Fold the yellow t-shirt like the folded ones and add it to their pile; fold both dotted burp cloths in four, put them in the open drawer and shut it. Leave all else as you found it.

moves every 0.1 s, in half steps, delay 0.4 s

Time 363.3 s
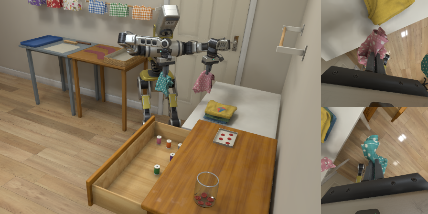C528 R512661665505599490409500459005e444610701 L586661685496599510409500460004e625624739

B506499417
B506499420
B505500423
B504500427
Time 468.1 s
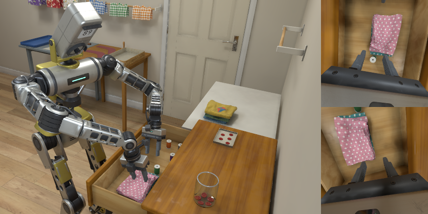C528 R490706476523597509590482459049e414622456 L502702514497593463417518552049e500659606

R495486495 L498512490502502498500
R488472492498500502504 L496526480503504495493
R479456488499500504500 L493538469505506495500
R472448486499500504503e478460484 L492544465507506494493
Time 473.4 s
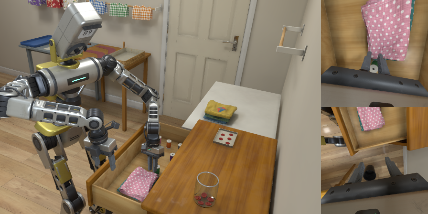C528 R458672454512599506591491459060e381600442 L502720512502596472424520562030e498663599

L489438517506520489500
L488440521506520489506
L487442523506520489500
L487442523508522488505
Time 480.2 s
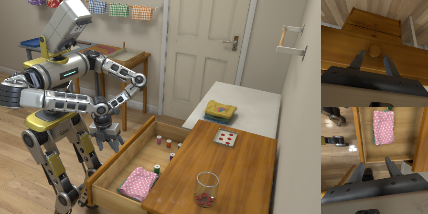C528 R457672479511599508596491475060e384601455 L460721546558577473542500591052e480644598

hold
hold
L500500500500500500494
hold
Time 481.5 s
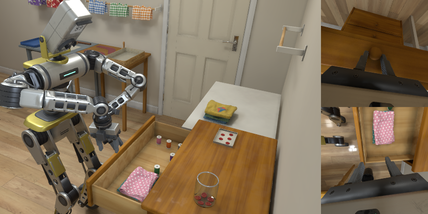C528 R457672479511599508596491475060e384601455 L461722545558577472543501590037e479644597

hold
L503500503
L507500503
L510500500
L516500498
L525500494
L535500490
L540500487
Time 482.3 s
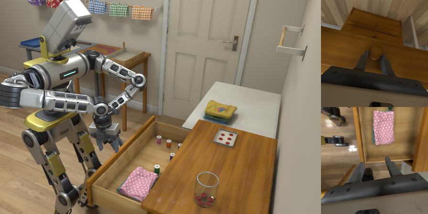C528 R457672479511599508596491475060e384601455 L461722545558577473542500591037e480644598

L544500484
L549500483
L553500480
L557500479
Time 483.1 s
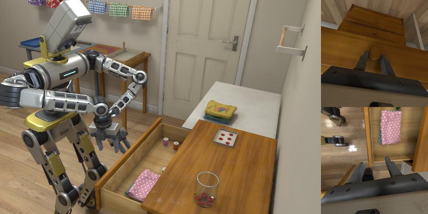C528 R457672479511599508596491475060e384601455 L474722539557578473542500591037e481640600

L566500475
L566500475
L564500475
L564500475
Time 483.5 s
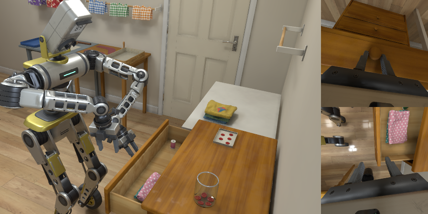C528 R457672479511599508596491475060e384601455 L485722534557577473542500591036e482638601

L564500474
L564500475
L560500476
L556500477
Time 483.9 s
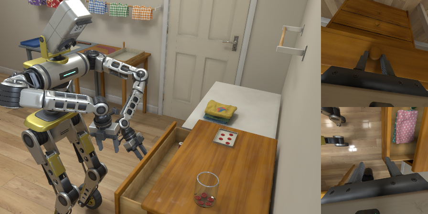C528 R457672479511599508596491475060e384601455 L496722529557577473542500591036e482638600

L553500480
L549500481
L544500484
L538500487
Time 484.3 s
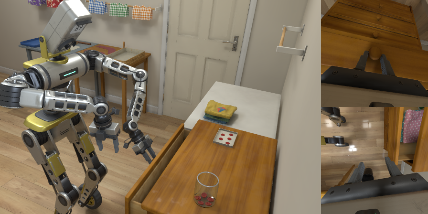C528 R457672479511599508596491475060e384601455 L508722523557577473542500591036e481638597

L532500489
L529500492
L525500492
L520500496
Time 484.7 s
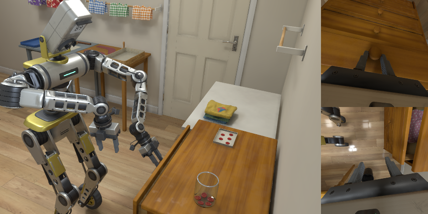C528 R457672479511599508596491475060e384601455 L515722520557577473542500591036e480639594

hold
L510500500
hold
hold
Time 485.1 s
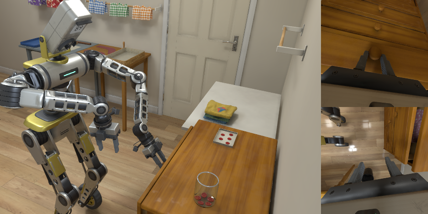C528 R457672479511599508596491475060e384601455 L518722519557577473542500591036e479639593

L512500499
L516500497
L520500496
L520500496
L520500496
L520500496
L521500495
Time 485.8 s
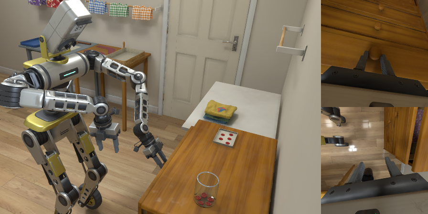C528 R457672479511599508596491475060e384601455 L519722518557577473542500591036e479640592

L521500495
L521500495
L520500496
L520500496
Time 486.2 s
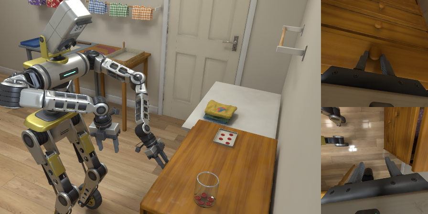C528 R457672479511599508596491475060e384601455 L521722517557577473542500591036e478640591

L520500496
L520500496
L520500496
L520500496
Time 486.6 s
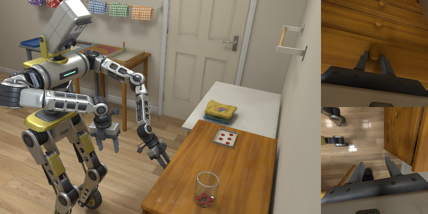C528 R457672479511599508596491475060e384601455 L523722516558577473542500591036e478641590

L520500496
L520500496
L520500496
L520500496
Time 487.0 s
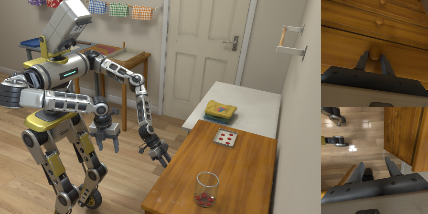C528 R457672479511599508596491475060e384601455 L526722515557577473542500591036e477642588

L520500496
L520500496
L520500496
L521500495
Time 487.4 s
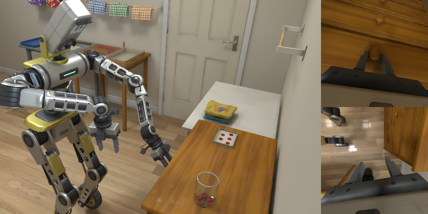C528 R457672479511599508596491475060e384601455 L528722514558577473542500591036e476642587

L525500492
L502502500500500498500
L502502502
hold
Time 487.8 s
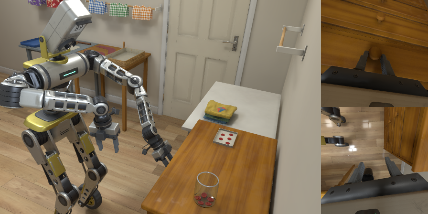C528 R457672480511599508596491475060e384601455 L529722513557578473542500591036e475643585

hold
hold
hold
L500500500
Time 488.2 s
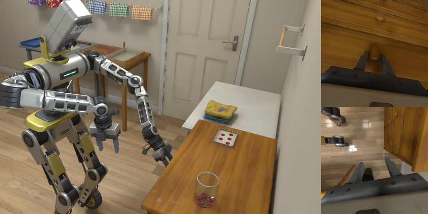C528 R457672479511599508596491475060e384601455 L529722513557577473542500591036e475643586

hold
hold
hold
L500500500500500500526
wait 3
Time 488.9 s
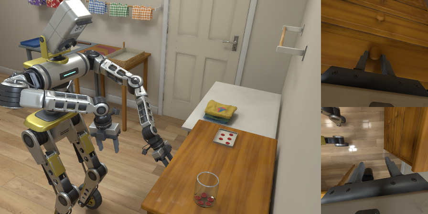C528 R457672479511599508596491475060e384601455 L529722513558577473542500591036e475643586

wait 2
L493488504500500498500
L484474510499500496503
L475458516
L466452520
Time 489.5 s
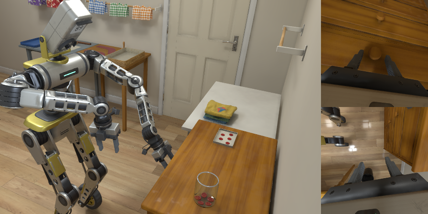C528 R457672479511599508596491475060e384601455 L529722513558577473542500591062e475643586

L460450521501500504500
L456454524501500506503
L456454530504500509500
L457456536504502509500e515456542
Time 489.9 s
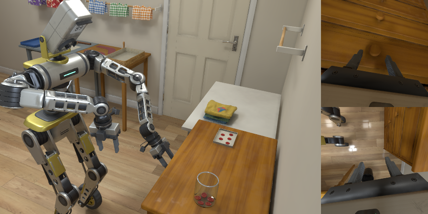C528 R457672479511599508596491475060e384601455 L525716516559576473542499591065e480636593

L458458542504502509500e513456540
L459464544507500511500
L461468546507500511500
L463472545504500509500
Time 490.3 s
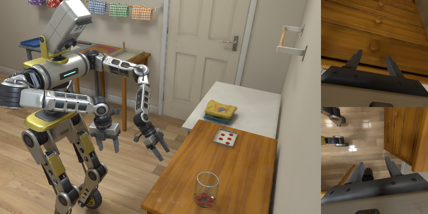C528 R457672479511599508596491475060e384601455 L516706522555579474542500591068e484628601

L466474549504500509500
L469476552504500509500
L471480556504500507500
L474482559504500507500e498480554
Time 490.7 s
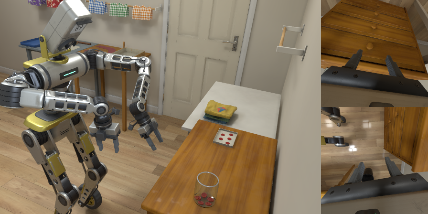C528 R457672479511599508596491475060e384600455 L507698531550583476543500590068e486621610

L475484565504500507500e495478559
L478486566504500507500
L483488561504500507500
L487494554503500505500
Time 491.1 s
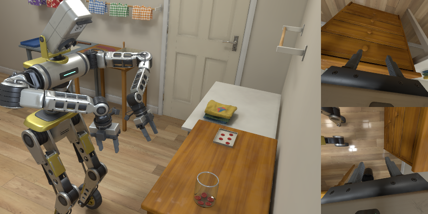C528 R457672479511599508596491475060e384601455 L501693542545587478543500590068e486617622

L491496541503500503500
L492498528503500503500
L497500515
hold
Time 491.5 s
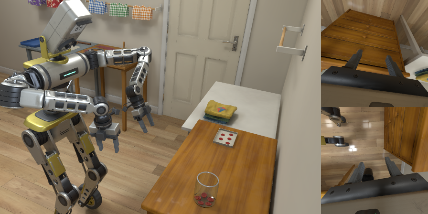C528 R457672479511599508596491475060e384601455 L496690556540589480543501590068e484614634

L500500500
hold
hold
hold
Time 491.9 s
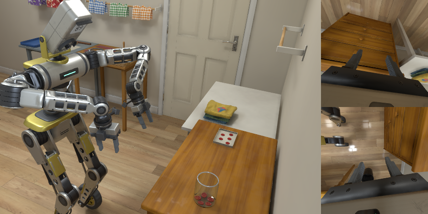C528 R457672479511599508596491475060e384601455 L495690561539590481543500590068e483614638

hold
hold
hold
hold
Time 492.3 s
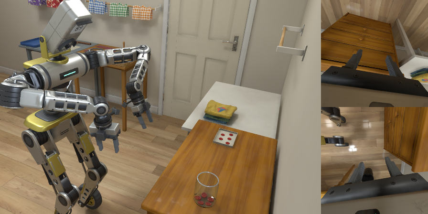C528 R457672479511599508596491475060e384601455 L495690561539590481543500590068e483614638

hold
hold
hold
hold
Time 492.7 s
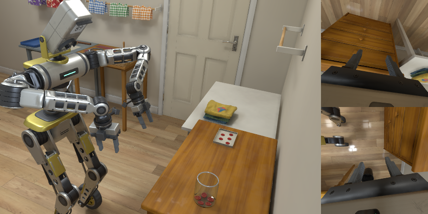C528 R457672479511599508596491475060e384601455 L495690561539590481543500590068e483614638

done
